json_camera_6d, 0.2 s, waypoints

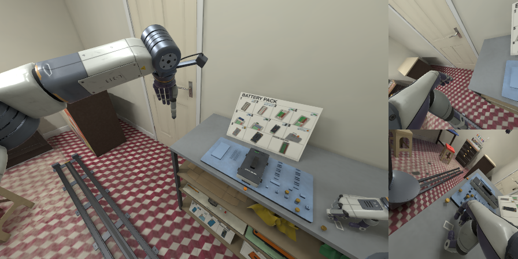R 529 336 468, 0 81 58, -92 -23 32, 17, tips 17 24 106, 17 69 107, 6 44 74, -10 40 67, -22 39 60. L -83 -82 491, 0 81 58, 23 57 -79, 96, tips 15 12 123, 21 -106 124, 4 -106 125, -13 -107 122, -28 -104 102. Base. Camera 561, 0 -81 -58
{"right": {"position": [0.529, 0.336, 0.468], "rotation": [-0.393, 0.538, -0.746, -0.920, -0.226, 0.321], "gripper": 0.017, "thumb": [0.017, 0.024, 0.106], "index": [0.017, 0.069, 0.107], "middle": [0.006, 0.044, 0.074], "ring": [-0.010, 0.040, 0.067], "little": [-0.022, 0.039, 0.060]}, "left": {"position": [-0.083, -0.082, 0.491], "rotation": [0.974, -0.132, 0.184, 0.226, 0.568, -0.792], "gripper": 0.096, "thumb": [0.015, 0.012, 0.123], "index": [0.021, -0.106, 0.124], "middle": [0.004, -0.106, 0.125], "ring": [-0.013, -0.107, 0.122], "little": [-0.028, -0.104, 0.102]}, "base": [0.000, 0.000, 0.000]}

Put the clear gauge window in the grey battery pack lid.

{"right": {"position": [0.529, 0.337, 0.469], "rotation": [-0.394, 0.538, -0.745, -0.919, -0.225, 0.323], "gripper": 0.017, "thumb": [0.017, 0.024, 0.106], "index": [0.017, 0.069, 0.107], "middle": [0.006, 0.044, 0.074], "ring": [-0.010, 0.040, 0.067], "little": [-0.021, 0.039, 0.060]}, "left": {"position": [-0.083, -0.082, 0.490], "rotation": [0.974, -0.132, 0.184, 0.226, 0.568, -0.792], "gripper": 0.096, "thumb": [0.015, 0.012, 0.123], "index": [0.021, -0.106, 0.124], "middle": [0.004, -0.106, 0.125], "ring": [-0.013, -0.107, 0.122], "little": [-0.028, -0.104, 0.102]}, "base": [0.000, 0.000, 0.000]}
